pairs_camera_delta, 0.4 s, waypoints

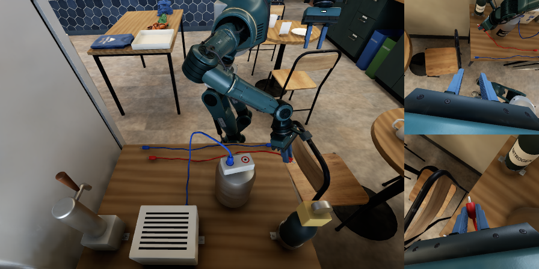R 328 88 699, 34 81 48, -67 56 -48, 18. L 427 -345 703, -8 94 34, -97 -15 18, 36. Base. Camera 1487, -4 -67 -74

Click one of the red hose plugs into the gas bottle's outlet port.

R: position x=-8 y=+18 z=-80 rotation rx=+0.7 ry=+20.2 rz=+22.7 grip=-18 | L: position x=+0 y=+0 z=+0 | base forward=+0 left=+0 turn_left=+0.0
